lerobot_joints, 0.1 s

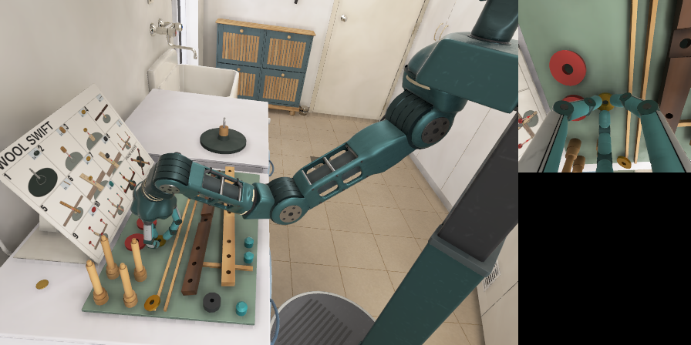R joints -60 47 73 -29 -90 -139, 410 460 30, 0 0 -100, -98 -18 0, 17, tips 0 -14 153, 16 9 153, -16 9 153. Torso joints 589. Base. Camera -81 687 621, 53 -62 -58, -70 -71 12
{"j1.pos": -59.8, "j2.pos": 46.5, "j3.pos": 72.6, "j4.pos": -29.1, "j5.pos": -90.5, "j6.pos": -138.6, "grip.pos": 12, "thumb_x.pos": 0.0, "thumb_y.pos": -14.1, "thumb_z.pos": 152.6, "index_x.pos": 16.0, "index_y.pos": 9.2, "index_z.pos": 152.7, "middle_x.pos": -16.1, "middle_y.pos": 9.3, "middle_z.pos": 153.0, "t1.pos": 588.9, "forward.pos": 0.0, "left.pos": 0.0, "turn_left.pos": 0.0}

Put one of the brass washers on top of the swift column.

{"j1.pos": -60.7, "j2.pos": 47.8, "j3.pos": 77.9, "j4.pos": -28.0, "j5.pos": -95.1, "j6.pos": -143.7, "grip.pos": 2, "thumb_x.pos": 0.0, "thumb_y.pos": -2.7, "thumb_z.pos": 146.7, "index_x.pos": 1.1, "index_y.pos": 1.3, "index_z.pos": 144.8, "middle_x.pos": -1.3, "middle_y.pos": 0.4, "middle_z.pos": 144.4, "t1.pos": 589.0, "forward.pos": 0.1, "left.pos": 0.0, "turn_left.pos": 0.0}
